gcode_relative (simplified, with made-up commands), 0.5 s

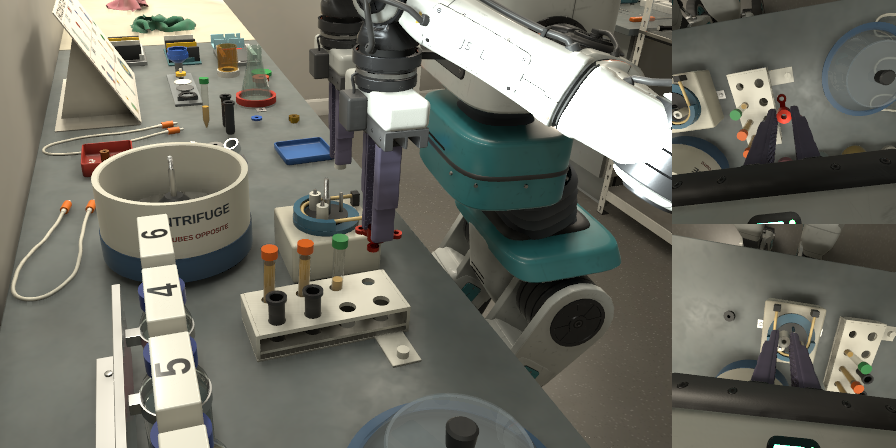R 317 69 169, -1 -1 -100, -9 100 -1, 16. L 333 342 194, 0 0 -100, -9 100 0, 21. Base. Camera 523 985 563, -19 -86 -48, -98 20 2

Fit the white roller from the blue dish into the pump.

T1 G91 G1 X-0.1 Y15.9 Z-22.7 A0.0 B0.0 C0.0 S8.8
T2 G91 G1 X0.0 Y0.0 Z0.0 A0.0 B0.0 C0.0 S9.9
